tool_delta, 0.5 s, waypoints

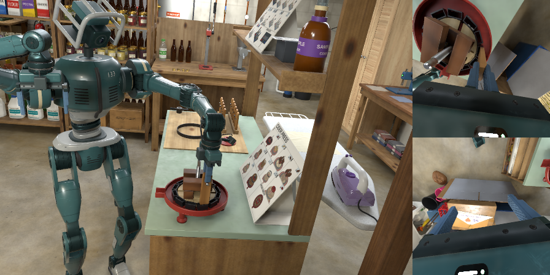R -466 389 977, 0 100 0, 95 0 33, 110. L 59 605 1013, -1 100 -1, 30 0 -95, 11. Base. Camera 798, 4 41 91, 100 -9 0

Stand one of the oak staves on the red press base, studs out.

R500500500 L497493505500502500489 B500500500
